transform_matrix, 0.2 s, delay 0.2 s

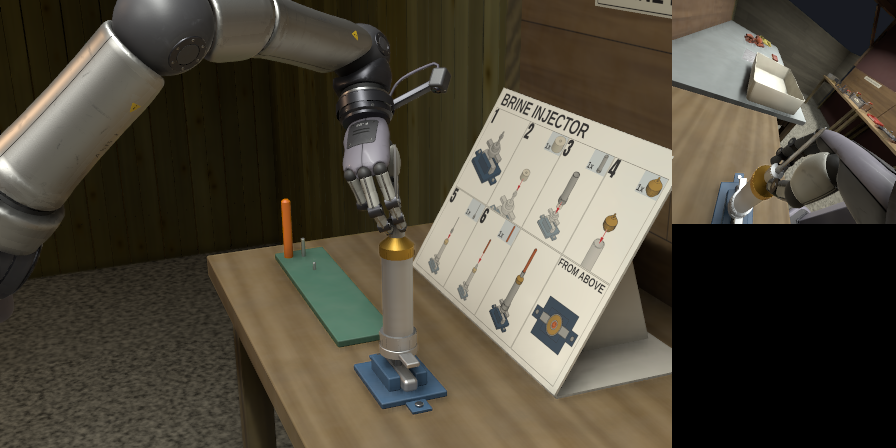R 471 -312 204, 17 -23 -96, -80 -60 0, 12, tips 9 26 104, 21 50 105, 6 51 106, -9 36 47. Base. Camera -136 -1048 541, 55 77 -34, 80 -59 -4
matrix: 0.579 -0.798 0.169 0.471 -0.765 -0.603 -0.226 -0.312 0.282 0.001 -0.959 0.204; gripper: 0.012; thumb: 0.009 0.026 0.104; index: 0.021 0.050 0.105; middle: 0.006 0.051 0.106; ring: -0.009 0.036 0.047
base: 0.000 0.000 0.000

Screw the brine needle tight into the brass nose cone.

matrix: 0.725 -0.661 0.193 0.464 -0.640 -0.750 -0.168 -0.275 0.255 -0.002 -0.967 0.217; gripper: 0.033; thumb: 0.011 0.016 0.104; index: 0.020 0.063 0.104; middle: 0.006 0.062 0.105; ring: -0.009 0.035 0.051
